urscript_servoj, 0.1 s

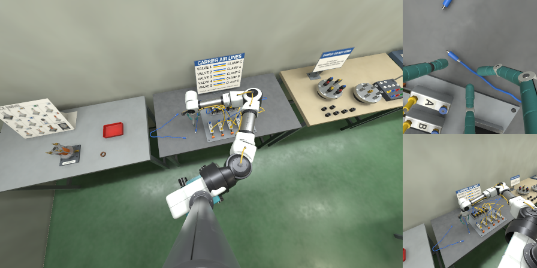R joints 88 51 -107 114 83 -74 89, 516 -218 114, -4 1 -100, 91 -42 -4, 45, tips 0 -47 199, 17 10 199, -17 10 200. Torso joints 504. Base. Head -28 69. Camera 26 -34 1143, 32 -16 -93, -46 -89 0
servoj([1.5330, 0.8833, -1.8634, 1.9813, 1.4487, -1.2945, 1.5456])
rq_move(189)
set_thumb([0.000, -0.047, 0.199])
set_index([0.017, 0.010, 0.199])
set_middle([-0.017, 0.010, 0.200])
set_torso([0.504])
set_base([0.000, 0.000, 0.0000])
set_head([-0.4821, 1.2000])

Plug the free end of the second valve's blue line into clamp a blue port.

servoj([1.4417, 0.9015, -1.8934, 1.9915, 1.3481, -1.2244, 1.6839])
set_thumb([0.000, -0.046, 0.199])
set_index([0.018, 0.010, 0.199])
set_base([0.000, 0.000, 0.0003])
